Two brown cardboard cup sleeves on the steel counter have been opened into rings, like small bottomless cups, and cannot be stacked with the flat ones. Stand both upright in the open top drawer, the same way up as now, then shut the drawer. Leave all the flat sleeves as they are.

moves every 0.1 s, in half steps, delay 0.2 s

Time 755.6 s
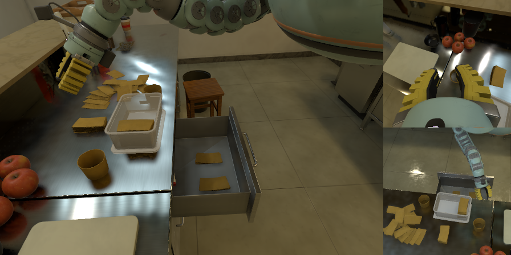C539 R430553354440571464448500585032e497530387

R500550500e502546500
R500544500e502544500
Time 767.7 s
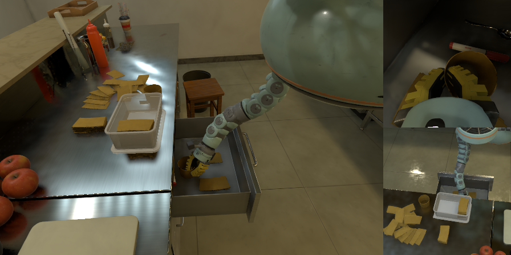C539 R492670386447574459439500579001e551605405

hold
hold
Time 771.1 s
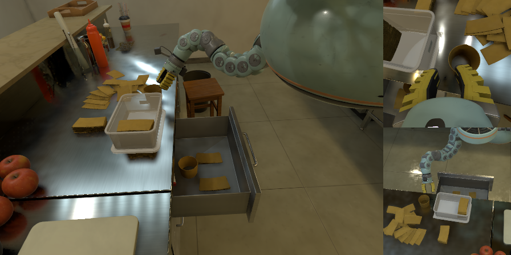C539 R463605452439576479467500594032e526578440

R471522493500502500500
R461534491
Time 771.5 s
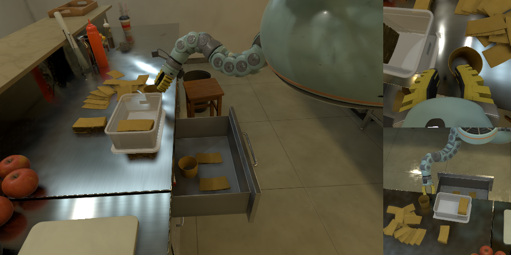C539 R458609450439576479468501595032e523579439

R481538495
R490528500
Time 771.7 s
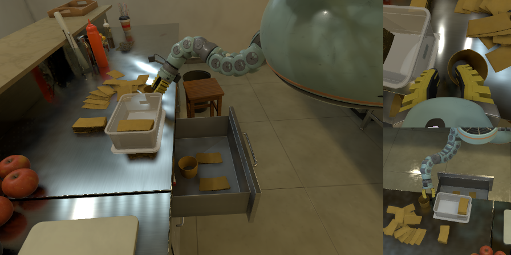C539 R455614449440577479468501595032e521579439

R496524499
R498512501
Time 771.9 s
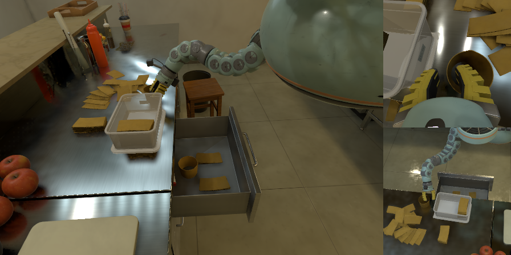C539 R454617449439577479468500595032e521580439

hold
hold
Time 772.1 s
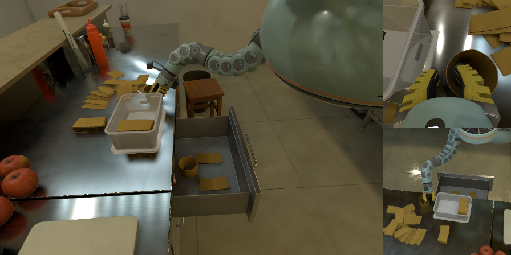C539 R453619449439577480468500595032e521580439

R500502500500500500468
hold
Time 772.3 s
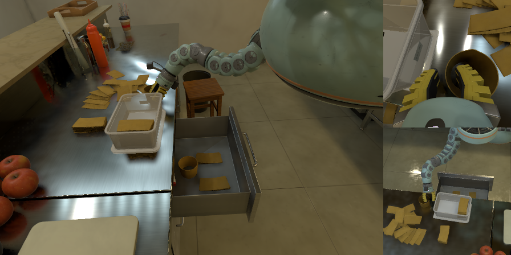C539 R454619449439577480468500595032e521580439

hold
hold
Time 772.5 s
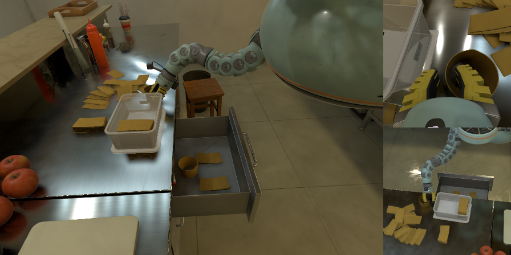C539 R453619449439577480468499595032e521580439

hold
hold
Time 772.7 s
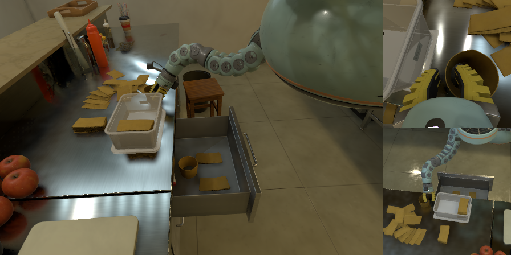C539 R453619449439577480468499595025e521580439

hold
hold
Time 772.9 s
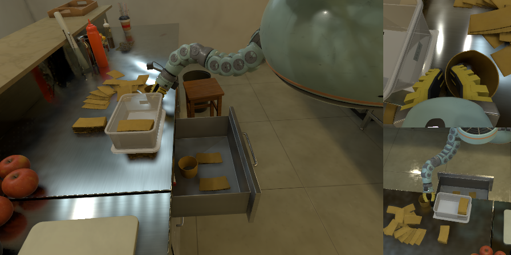C539 R453619449439577480468500595009e521580439

R500498500
R500488500
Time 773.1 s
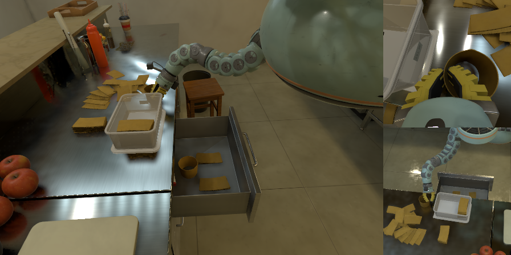C539 R453619449439577480468500595001e521580439

R500478500
R500470500
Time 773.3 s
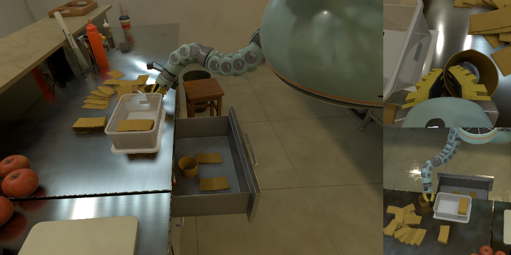C539 R454618449439577480468500595001e521580439

R498470500
R499478498
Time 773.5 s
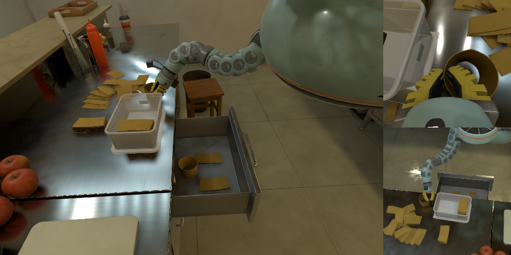C539 R454615449439577480468499595001e521579439

R499486498
hold
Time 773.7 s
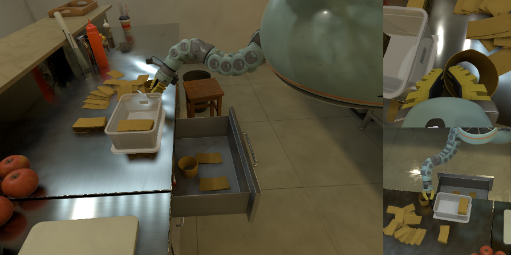C539 R454612449439577480468499595001e520578439

hold
hold
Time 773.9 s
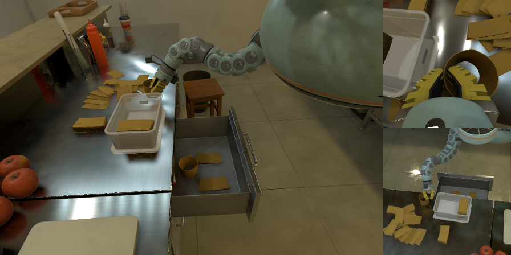C539 R453612449439577480468500595001e520578439

R517498506500502500500
R534496510500504500500
